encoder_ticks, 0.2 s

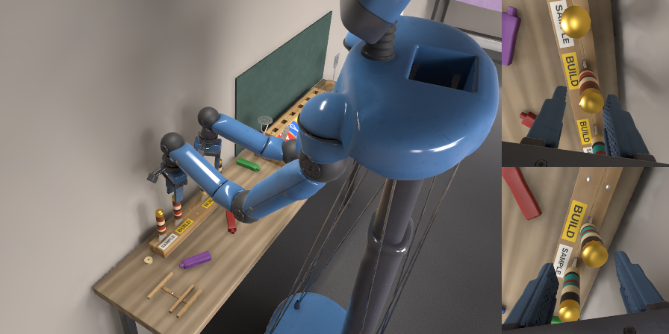R joints -11 22 92 0 -111 82, 562 -122 198, 5 1 -100, 94 33 5, 62. L joints -17 30 81 0 -107 -104, 596 61 203, 6 -1 -100, 86 -51 6, 41. Torso joints 782. Base. Camera -54 1046 1296, 27 -72 -64, -93 -38 3
1921,2303,3096,2045,782,2981,62,1857,2389,2965,2045,831,867,41,782,0,0,2048

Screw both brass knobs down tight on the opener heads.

1946,2208,3259,2031,789,2944,66,1898,2306,3131,2055,821,823,66,782,0,0,2048
